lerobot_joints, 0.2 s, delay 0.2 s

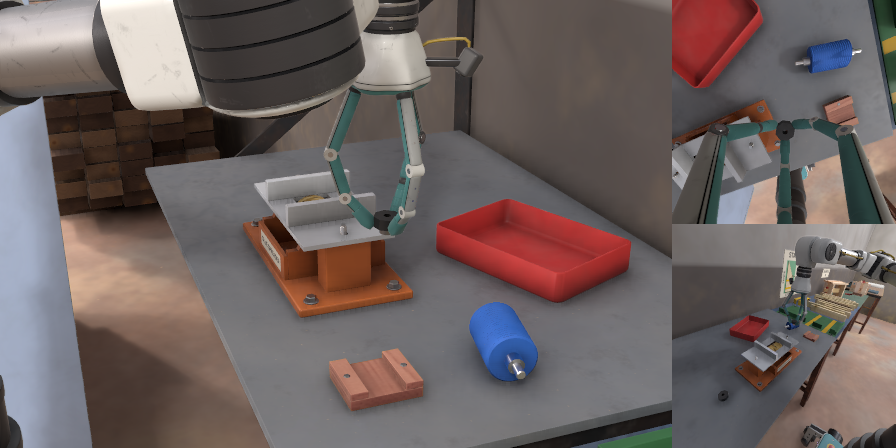R joints 110 45 -91 124 102 -91 -144, 514 -123 923, 0 1 -100, -73 -68 0, 23, tips 0 -18 199, 16 10 200, -14 10 199. Torso joints 251. Camera 269 -1012 1297, 19 90 -38, 98 -21 -2
{"j1.pos": 109.9, "j2.pos": 45.0, "j3.pos": -91.2, "j4.pos": 123.9, "j5.pos": 101.7, "j6.pos": -91.2, "j7.pos": -144.0, "grip.pos": 13, "thumb_x.pos": 0.0, "thumb_y.pos": -17.6, "thumb_z.pos": 198.6, "index_x.pos": 16.3, "index_y.pos": 10.5, "index_z.pos": 199.5, "middle_x.pos": -14.0, "middle_y.pos": 10.0, "middle_z.pos": 198.8, "t1.pos": 250.7}

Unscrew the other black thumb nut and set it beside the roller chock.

{"j1.pos": 104.9, "j2.pos": 48.5, "j3.pos": -97.8, "j4.pos": 123.8, "j5.pos": 92.6, "j6.pos": -85.7, "j7.pos": -113.5, "grip.pos": 5, "thumb_x.pos": 0.0, "thumb_y.pos": -9.1, "thumb_z.pos": 196.3, "index_x.pos": -1.9, "index_y.pos": 0.7, "index_z.pos": 192.6, "middle_x.pos": 0.0, "middle_y.pos": 4.0, "middle_z.pos": 194.8, "t1.pos": 251.0}
